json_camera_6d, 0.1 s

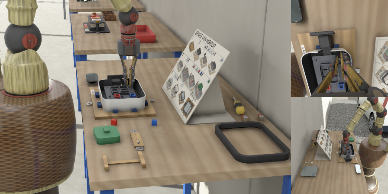R -71 -65 1985, -1 94 33, 99 -4 13, 7. Base. Camera 658, 1 -94 -33
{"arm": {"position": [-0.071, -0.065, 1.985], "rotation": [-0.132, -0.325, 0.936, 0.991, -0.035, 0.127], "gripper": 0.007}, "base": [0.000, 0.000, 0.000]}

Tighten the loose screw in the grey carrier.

{"arm": {"position": [-0.069, -0.064, 1.985], "rotation": [0.288, -0.317, 0.904, 0.958, 0.097, -0.271], "gripper": 0.013}, "base": [0.000, 0.000, 0.000]}
